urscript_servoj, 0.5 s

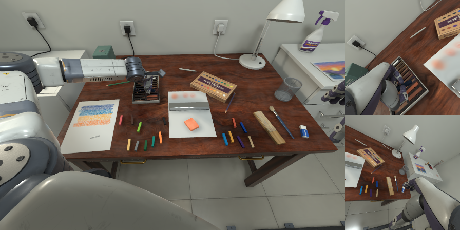R joints 111 53 -80 129 -99 94 -105, 449 -168 1080, 0 0 -100, 100 0 0, 96, tips 15 -12 123, 21 106 124, 4 106 125, -13 107 122, -28 104 102. L joints 80 70 -99 101 46 -55 73, 575 415 803, 2 -1 -100, -92 -39 -1, 0, tips 17 -35 107, 19 -55 108, 6 -44 67, -10 -41 60, -22 -41 54. Torso joints 619. Base. Camera 117 36 1325, 55 30 -78, 47 -88 0
servoj([1.9303, 0.9330, -1.3949, 2.2582, -1.7360, 1.6342, -1.8365]) # right
rq_move(0) # right
set_thumb([0.015, -0.012, 0.123]) # right
set_index([0.021, 0.106, 0.124]) # right
set_middle([0.004, 0.106, 0.125]) # right
set_ring([-0.013, 0.107, 0.122]) # right
set_little([-0.028, 0.104, 0.102]) # right
servoj([1.3973, 1.2220, -1.7233, 1.7653, 0.8015, -0.9589, 1.2676]) # left
rq_move(255) # left
set_thumb([0.017, -0.035, 0.107]) # left
set_index([0.019, -0.055, 0.108]) # left
set_middle([0.006, -0.044, 0.067]) # left
set_ring([-0.010, -0.041, 0.060]) # left
set_little([-0.022, -0.041, 0.054]) # left
set_torso([0.619])
set_base([0.000, 0.000, 0.0000])

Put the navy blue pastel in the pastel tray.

servoj([1.3275, 1.2346, -1.7073, 1.6340, 0.7805, -0.9695, 1.3691]) # left
set_thumb([0.017, -0.038, 0.105]) # left
set_index([0.019, -0.053, 0.106]) # left
set_little([-0.021, -0.040, 0.054]) # left
set_base([0.000, 0.000, 0.0001])
